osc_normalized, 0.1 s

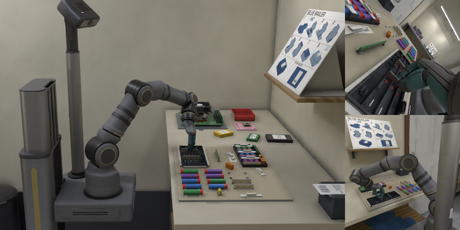R 403 184 36, -8 -13 -99, 3 -99 13, 0, tips 13 35 103, 20 44 105, 5 44 105. Base. Camera 264 -1561 668, 3 96 -27, 100 -3 1

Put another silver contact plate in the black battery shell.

[-0.008, 0.002, -0.001, 0.001, -0.025, 0.001, 1.00, 0.000, 0.000, 0.000, 0.000, 0.000, 0.000, 0.000, 0.000, 0.000, 0.000, 0.000, 0.000]
